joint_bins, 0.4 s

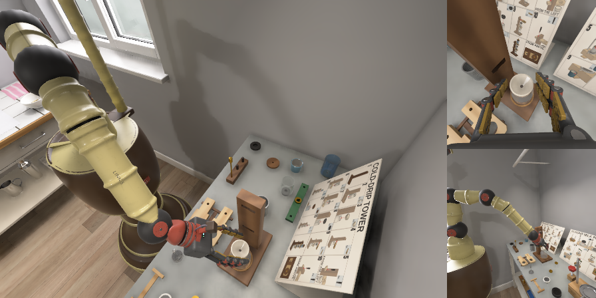R joints 20 4 82 56 -99 -34 -121, 697 -76 128, 60 38 -71, 53 -85 0, 67. Torso joints 258. Base. Camera 827 -278 838, -39 56 -74, 87 49 -8

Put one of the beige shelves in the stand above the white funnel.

132 116 124 141 118 123 132 130 128 128 128 128
